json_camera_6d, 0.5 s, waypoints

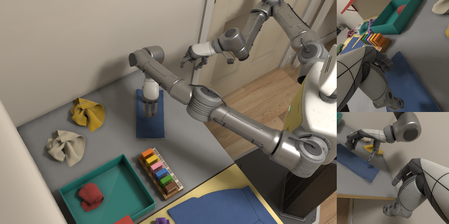R 95 -200 1762, -38 51 78, -92 -14 -35, 34, tips 13 16 134, 16 85 136, 7 47 81, -11 43 71. L -89 -26 1713, -5 52 85, -1 -85 52, 76, tips 11 -5 134, 24 -97 135, 6 -97 135, -11 -97 131. Base. Camera 1504, 6 -52 -85
{"right": {"position": [0.095, -0.200, 1.762], "rotation": [0.066, 0.851, -0.522, -0.924, -0.145, -0.353], "gripper": 0.034, "thumb": [0.013, 0.016, 0.134], "index": [0.016, 0.085, 0.136], "middle": [0.007, 0.047, 0.081], "ring": [-0.011, 0.043, 0.071]}, "left": {"position": [-0.089, -0.026, 1.713], "rotation": [-0.999, -0.021, -0.050, -0.009, -0.852, 0.523], "gripper": 0.076, "thumb": [0.011, -0.005, 0.134], "index": [0.024, -0.097, 0.135], "middle": [0.006, -0.097, 0.135], "ring": [-0.011, -0.097, 0.131]}, "base": [0.000, 0.000, 0.000]}

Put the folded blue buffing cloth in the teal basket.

{"right": {"position": [0.098, -0.204, 1.762], "rotation": [0.066, 0.850, -0.522, -0.929, -0.139, -0.343], "gripper": 0.034, "thumb": [0.013, 0.016, 0.134], "index": [0.016, 0.085, 0.136], "middle": [0.007, 0.047, 0.081], "ring": [-0.011, 0.043, 0.071]}, "left": {"position": [-0.091, -0.006, 1.747], "rotation": [-0.998, -0.004, -0.064, -0.030, -0.854, 0.519], "gripper": 0.076, "thumb": [0.011, -0.005, 0.134], "index": [0.025, -0.096, 0.135], "middle": [0.006, -0.097, 0.135], "ring": [-0.011, -0.097, 0.131]}, "base": [0.000, 0.000, 0.000]}
